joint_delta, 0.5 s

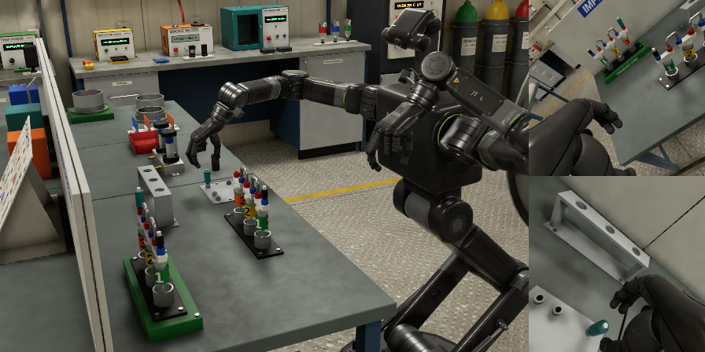R joints 102 66 -93 96 73 -62 35, 558 -364 92, 0 0 -100, 100 0 0, 41, tips 15 19 125, 24 74 125, 6 75 125, -10 40 66, -21 39 59. L joints 134 77 -79 136 100 -99 60, 308 274 257, 0 0 -100, -100 0 0, 56, tips 15 -11 125, 24 -82 125, 7 -82 125, -10 -40 66, -21 -39 60. Torso joints 253. Base. Camera 1013 1321 706, -34 -87 -36, -93 37 -3

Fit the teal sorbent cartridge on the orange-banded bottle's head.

R499497500500498499504500t500499500i500500500m500500500l500500500 L500500500500500500500501t500500500i500499500m500500500r500500499l500500500 B500500500
